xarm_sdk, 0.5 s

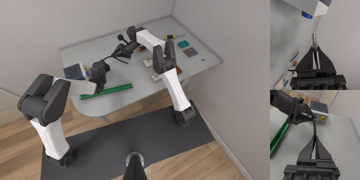R 564 -33 161, -1 85 -53, 98 12 18, 7. L 550 97 114, 96 -4 -26, 25 49 83, 16. Camera 15 -18 687, 44 -13 -89, -29 -96 0
right.set_servo_cartesian([564.2, -32.6, 161.4, 161.7, -55.8, 112.3])
right.set_gripper_position(82)
left.set_servo_cartesian([550.3, 96.9, 114.2, 107.5, 29.1, 96.1])
left.set_gripper_position(184)

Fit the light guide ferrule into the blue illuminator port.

right.set_servo_cartesian([577.9, -39.7, 121.9, 162.6, -55.9, 110.9])
right.set_gripper_position(61)
left.set_servo_cartesian([562.1, 92.3, 80.1, 104.8, 14.0, 96.3])
left.set_gripper_position(71)
